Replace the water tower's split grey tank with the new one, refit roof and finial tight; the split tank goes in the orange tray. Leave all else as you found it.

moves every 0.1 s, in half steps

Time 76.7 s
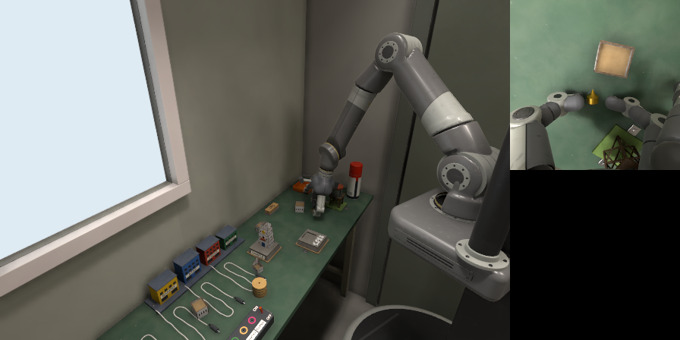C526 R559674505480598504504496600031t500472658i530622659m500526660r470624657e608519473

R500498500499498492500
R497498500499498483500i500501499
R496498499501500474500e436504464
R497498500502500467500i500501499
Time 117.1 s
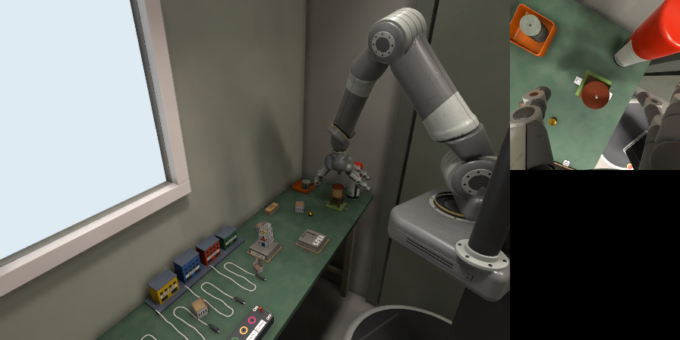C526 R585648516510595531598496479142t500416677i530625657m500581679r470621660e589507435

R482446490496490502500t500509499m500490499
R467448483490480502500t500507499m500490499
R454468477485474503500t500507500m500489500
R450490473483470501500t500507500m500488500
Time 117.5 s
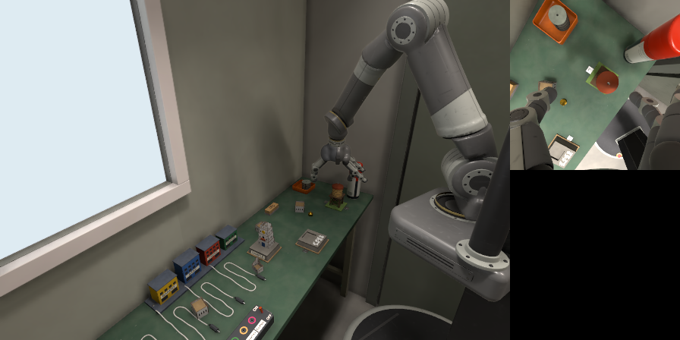C526 R577639512504597524600497495120t500425676i530625657m500568678r470621660e597501431

R445500472483468501500t500507500m500488500
R445500469482468503500t500507500m500488500
R444498471482468500500t500508500m500488500
R445500472483468499500t500508500m500488500
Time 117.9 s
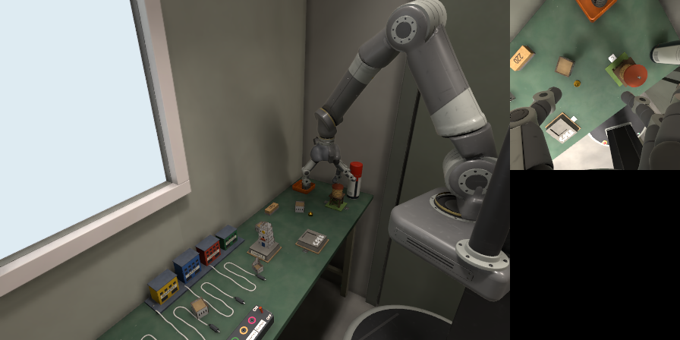C526 R564639505500599512598498521097t500433676i530625657m500553678r470621660e599501435

R446502470483470499500t500509500m500488495
R451500474483474499500t500510500m500488489
R461500481487478500500t500510499m500487483
R475500486493482499500t500510499m500489487
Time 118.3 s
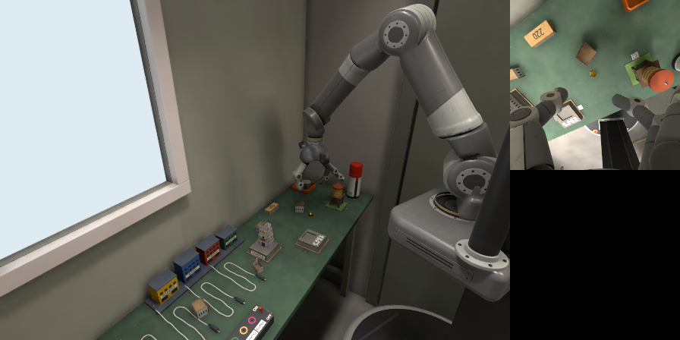C526 R554640500500600501592500539068t500444676i530625657m500535664r470621660e596504438

R488500492496470499500t500509499m500490493
R497500497497452500500t500511492m500497498
R500500500499428502500t500512488m500496500
R500500500500408500500t500513484
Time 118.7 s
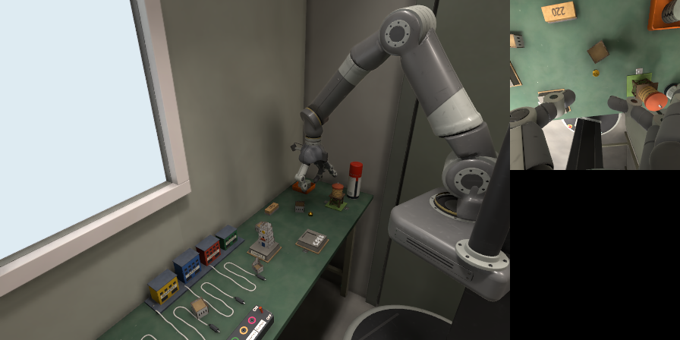C526 R553639499500600500566500575047t500458667i530625657m500529660r470621660e597504440

R500500500500398500500t500512488
R500500500500396500500t500509494
R502498501500398500500
R502498501500398500500t500498504i500498501m500492497r500502498
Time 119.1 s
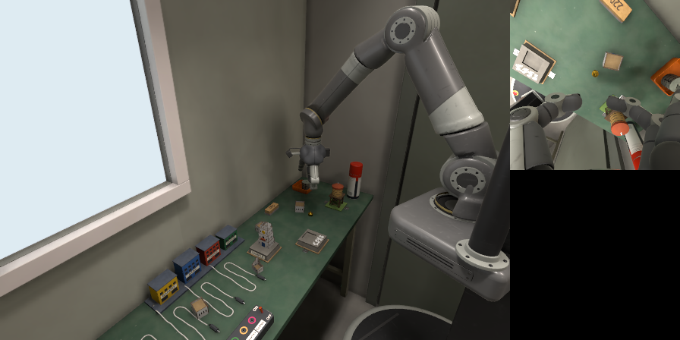C526 R553639499500600501492500600035t500469658i530625657m500527660r470621660e601503444

R500500500500398500500t500494503i500500499m500499500r500503497
R500500500500396500500t500503499i500501499
R500500500500396500500t500505498r500505496
R500500500498398499500m500502500
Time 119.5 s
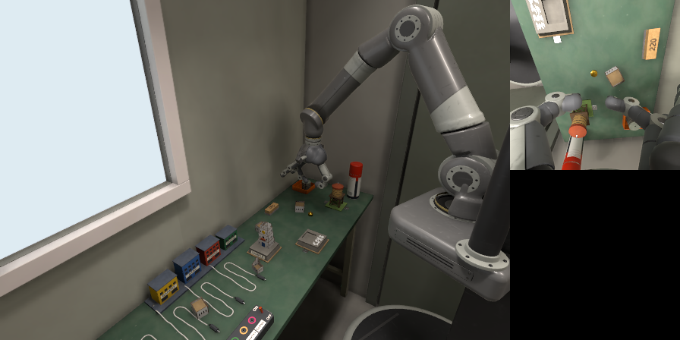C526 R553639499500600501422500563033t500469658i530625656m500526660r470623659e606503448

R500500500498398499500m500501500
R500500500499398502500r500501499
R502500501499398502500
R502500501500400500500
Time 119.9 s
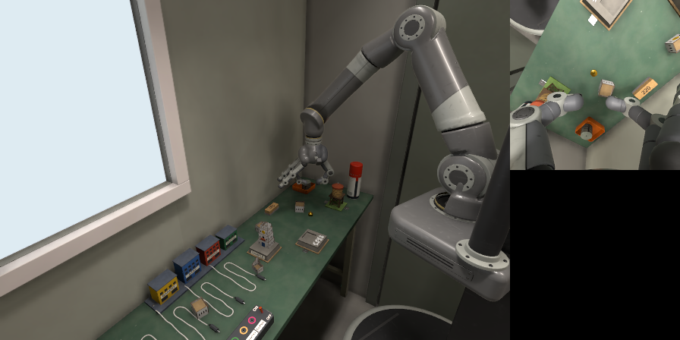C526 R553639499500600500401500489033t500471658i530625657m500527660r470625657e610504453

R500500500500418500500
R500504500500440500500
R500518500499468502500
R500536500497490503500
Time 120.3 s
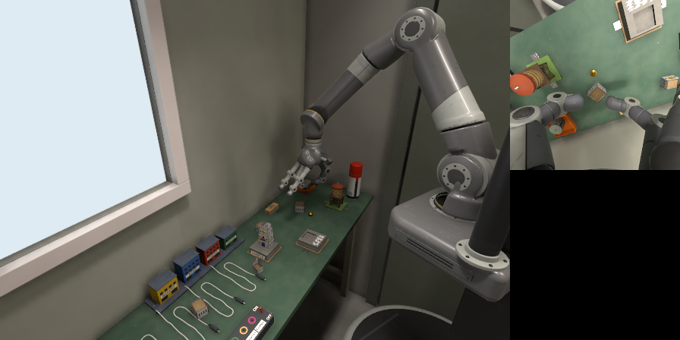C526 R553642499499600499412499453033t500471658i530625657m500527660r470625657e612505456

R502560501497500503500
R502578501499502504500
R500582500
R501576498
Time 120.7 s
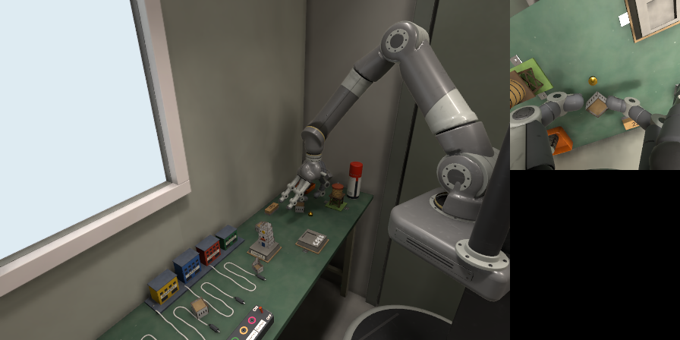C526 R553659499497600498412496453033t500471658i530625657m500527660r470625657e608512465

R501560498
R500540500
R500520500
hold
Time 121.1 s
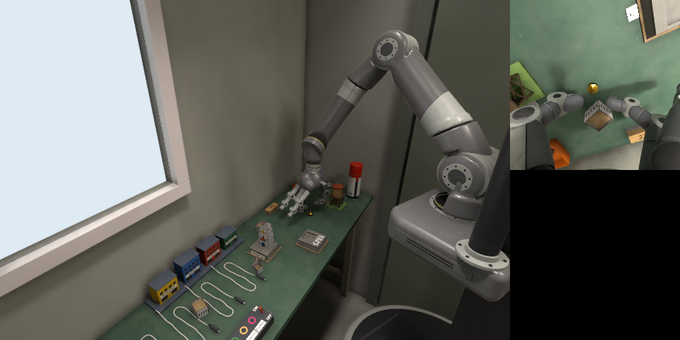C526 R553667499497600498412496453033t500471658i530625657m500527660r470625657e604517469

hold
hold
hold
R500512500
R501526498
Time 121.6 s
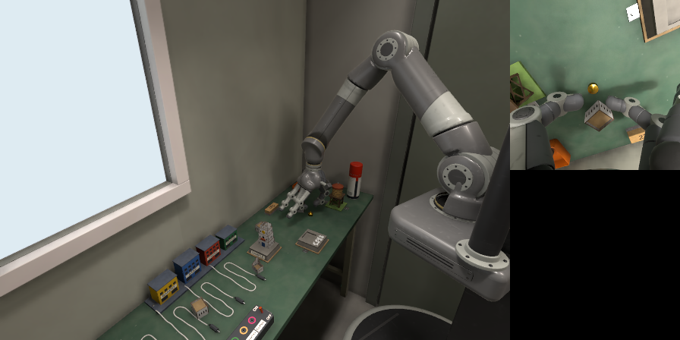C526 R553667499497600498412496453033t500471658i530625657m500527660r470625657e604518469

R500532500
R500530500
R501526498
R500518500
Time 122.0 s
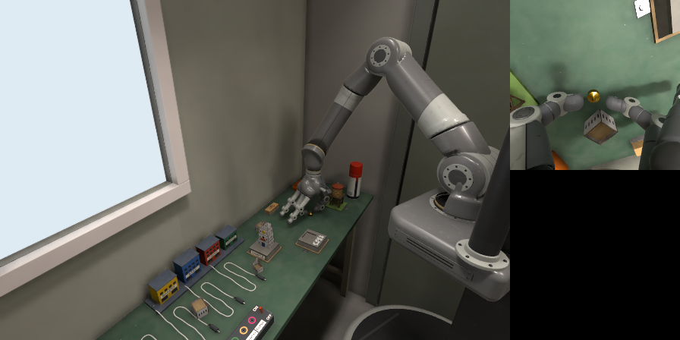C526 R554674499497600498412496453033t500471658i530625657m500527660r470625657e601522472

R500510500
hold
hold
hold
Rt500505500m500495500
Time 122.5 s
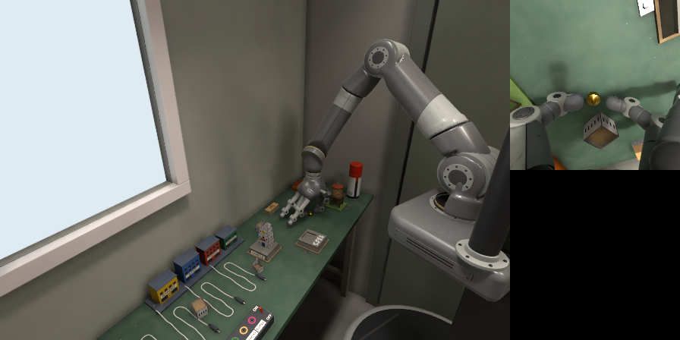C526 R554676499497600498412496453032t500471658i530625657m500526660r470625657e600523473

hold
Rm500495500
Rt500503500m500495500
Rt500503500m500495500
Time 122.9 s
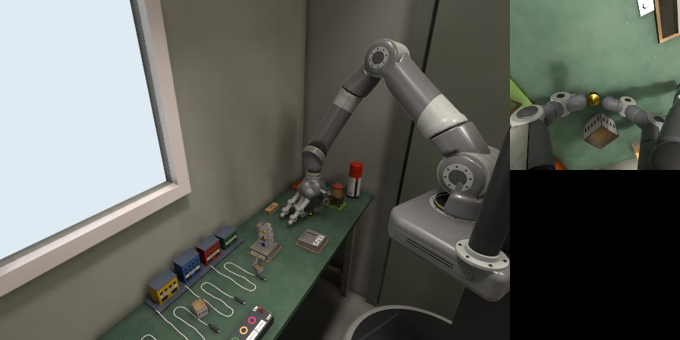C526 R554676499497600498412496453021t500476658i530625657m500520660r470625657e600523473

Rt500503499m500495500
Rt500504499m500495500
Rt500504499m500495500
Rt500500499m500499499
Rt500501499i500497503m500496498r500497502
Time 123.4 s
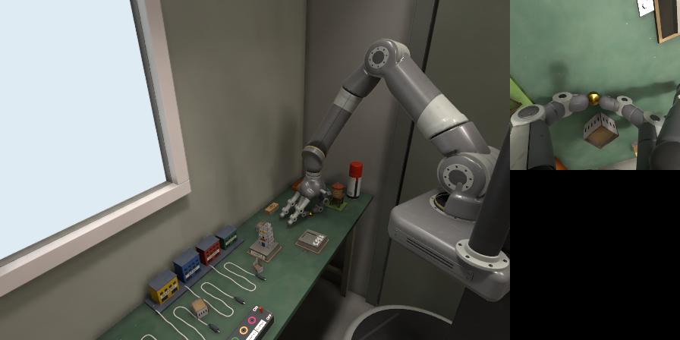C526 R554675499497600498412496453015t500478658i530625657m500516660r470625657e600523473

Rt500502498i500493506m500495497r500494505
Rt500503499i500493506r500493506
R502490501i500494505m500495498r500492506
R502474501i500494504r500492506
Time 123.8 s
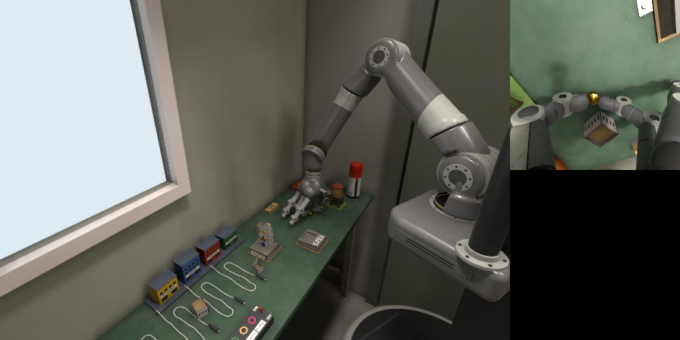C526 R554675499497600498412496453013t500478658i530618663m500515659r470617663e601522472

R500458500t500503499i500495504m500495498r500493505
R503450500t500504498i500494504m500494498r500492505
R504444501t500505498i500493505m500494497r500492505
R509442505500502500500t500506498m500493497r500492505
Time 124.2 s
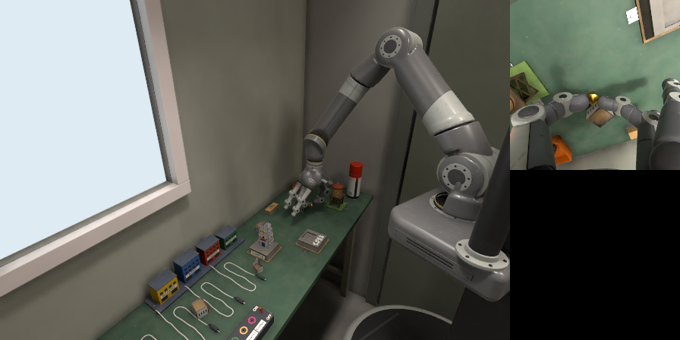C526 R555662500497600499412496453012t500479658i530610669m500514660r470606670e606516468

R514440509500506500500i500493504r500492505
R521438512498508499500r500493504
R534440521498512499500i500495503m500492496
R548444527498514499500i500494503r500497501
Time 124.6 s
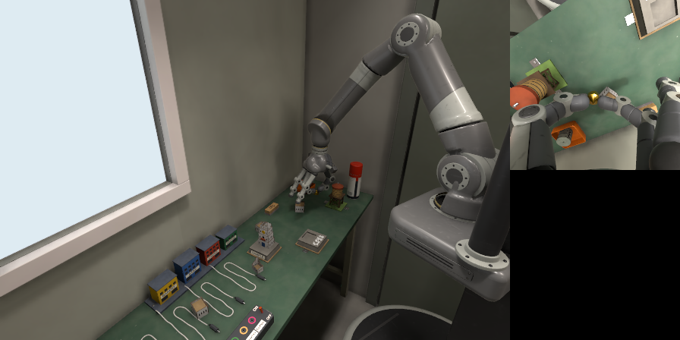C526 R561649503497600499408497460012t500479658i530603673m500514660r470599675e613508462

R560454535498518499500r500497501
R573468544500524500500
R579478546500526500500i500496502r500497501
R579484546500526500500
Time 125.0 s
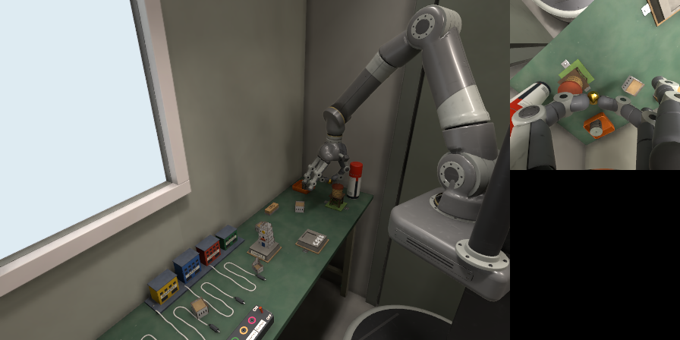C526 R577642513496600499403496477012t500479658i530598675m500514660r470595676e622504458

R564494539500520500500
R542508525498514499500
R522512514
R509508505501502498500
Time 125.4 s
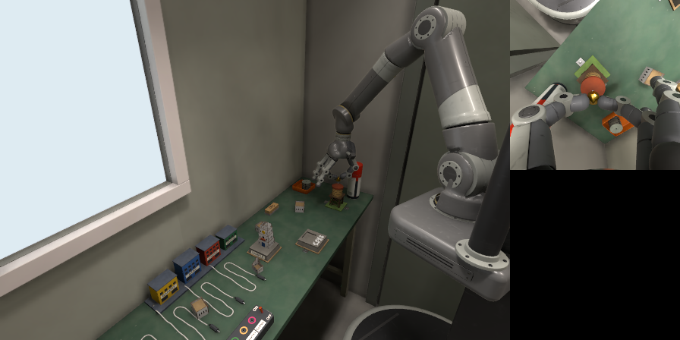C526 R585643518496600499401496486012t500479658i530596676m500514660r470594676e626504460

hold
hold
hold
R498508499
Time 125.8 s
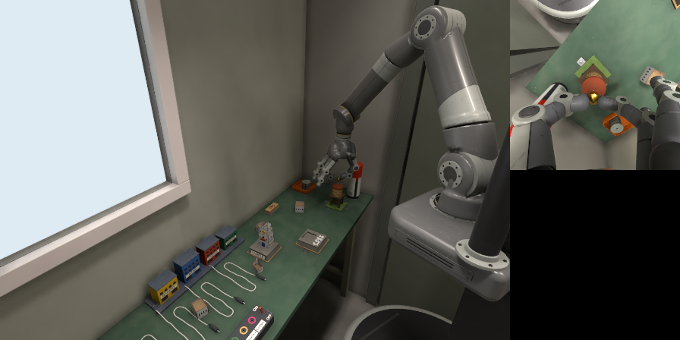C526 R585644517497600500401497486012t500479658i530596676m500514660r470594676e626504460

R498514499
R500516500
R500514500500504500500
R500510500500524500500
